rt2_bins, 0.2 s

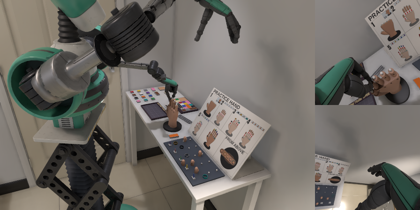R 488 11 631, 0 0 -100, 100 0 0, 96, tips 15 -12 123, 21 106 124, 4 106 125, -13 107 122, -28 104 102. L 362 464 188, 4 -1 -100, -91 -42 -3, 0, tips 14 -35 124, 16 -53 125, 6 -45 62, -10 -43 56, -22 -41 51. Base. Camera 336 -772 792, -4 88 -47, 100 5 1

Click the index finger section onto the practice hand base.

0 128 128 128 128 128 128 0 128 128 128 128 128 128 128 128 128 128 128 128 128 128 128 128 128 133 128 128 128 255 128 128 128 128 128 128 128 128 128 128 128 128 128 128 128 128 128 128
